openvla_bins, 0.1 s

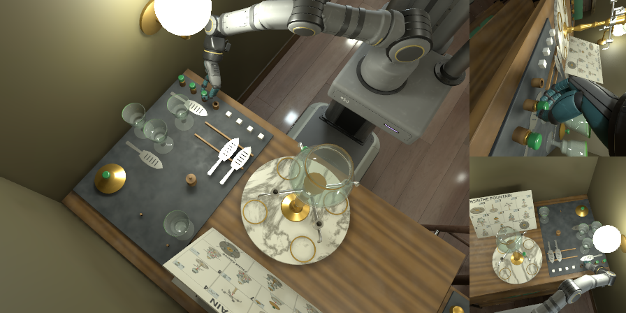R -102 -214 1137, -53 49 69, 39 86 -32, 14, tips 13 27 104, 20 53 105, 6 52 105. Base. Camera 1044, 0 -34 -94

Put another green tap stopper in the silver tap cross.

128 128 128 128 128 128 0 128 128 128 128 128 128 128 128 128 128 128 128
